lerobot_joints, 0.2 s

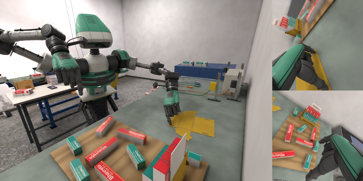R joints 1 124 29 117 102 -60 46, 489 -256 230, 0 0 -100, 100 0 0, 72, tips 15 -12 123, 15 105 124, 6 44 74, -10 40 66, -22 39 60. L joints 81 44 -72 84 84 -53 -38, 636 140 10, 28 10 -96, -38 93 -1, 72, tips 11 14 122, 12 -104 123, 6 -43 74, -10 -40 66, -21 -39 60. Torso joints 205. Base. Camera 997 -360 376, -75 57 -33, 62 79 -5
{"right_j1.pos": 0.5, "right_j2.pos": 123.8, "right_j3.pos": 28.6, "right_j4.pos": 117.4, "right_j5.pos": 101.6, "right_j6.pos": -60.1, "right_j7.pos": 45.6, "right_grip.pos": 75, "right_thumb_x.pos": 15.1, "right_thumb_y.pos": -12.3, "right_thumb_z.pos": 123.0, "right_index_x.pos": 15.1, "right_index_y.pos": 105.4, "right_index_z.pos": 123.7, "right_middle_x.pos": 5.9, "right_middle_y.pos": 43.6, "right_middle_z.pos": 74.5, "right_ring_x.pos": -9.5, "right_ring_y.pos": 39.8, "right_ring_z.pos": 66.5, "right_little_x.pos": -21.6, "right_little_y.pos": 39.2, "right_little_z.pos": 59.9, "left_j1.pos": 81.4, "left_j2.pos": 43.6, "left_j3.pos": -71.8, "left_j4.pos": 83.9, "left_j5.pos": 83.7, "left_j6.pos": -53.3, "left_j7.pos": -38.0, "left_grip.pos": 75, "left_thumb_x.pos": 11.0, "left_thumb_y.pos": 13.7, "left_thumb_z.pos": 122.1, "left_index_x.pos": 11.9, "left_index_y.pos": -104.4, "left_index_z.pos": 123.4, "left_middle_x.pos": 6.2, "left_middle_y.pos": -43.1, "left_middle_z.pos": 74.1, "left_ring_x.pos": -9.7, "left_ring_y.pos": -40.3, "left_ring_z.pos": 65.9, "left_little_x.pos": -20.9, "left_little_y.pos": -38.5, "left_little_z.pos": 60.3, "t1.pos": 204.8, "forward.pos": 0.0, "left.pos": 0.0, "turn_left.pos": 0.0}

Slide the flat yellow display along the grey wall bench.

{"right_j1.pos": 0.2, "right_j2.pos": 124.2, "right_j3.pos": 28.8, "right_j4.pos": 117.0, "right_j5.pos": 101.8, "right_j6.pos": -60.0, "right_j7.pos": 45.5, "right_grip.pos": 75, "right_thumb_x.pos": 14.9, "right_thumb_y.pos": -12.0, "right_thumb_z.pos": 123.1, "right_index_x.pos": 15.0, "right_index_y.pos": 105.7, "right_index_z.pos": 124.2, "right_middle_x.pos": 6.0, "right_middle_y.pos": 43.6, "right_middle_z.pos": 74.4, "right_ring_x.pos": -9.5, "right_ring_y.pos": 39.8, "right_ring_z.pos": 66.3, "right_little_x.pos": -21.5, "right_little_y.pos": 39.3, "right_little_z.pos": 59.8, "left_j1.pos": 78.4, "left_j2.pos": 48.8, "left_j3.pos": -72.2, "left_j4.pos": 94.7, "left_j5.pos": 83.1, "left_j6.pos": -54.5, "left_j7.pos": -31.9, "left_grip.pos": 60, "left_thumb_x.pos": 21.1, "left_thumb_y.pos": 8.5, "left_thumb_z.pos": 124.2, "left_index_x.pos": 18.0, "left_index_y.pos": -94.4, "left_index_z.pos": 126.4, "left_middle_x.pos": 6.2, "left_middle_y.pos": -43.1, "left_middle_z.pos": 74.0, "left_ring_x.pos": -10.4, "left_ring_y.pos": -40.3, "left_ring_z.pos": 65.7, "left_little_x.pos": -20.6, "left_little_y.pos": -38.5, "left_little_z.pos": 60.1, "t1.pos": 204.0, "forward.pos": 0.1, "left.pos": -0.2, "turn_left.pos": 0.0}
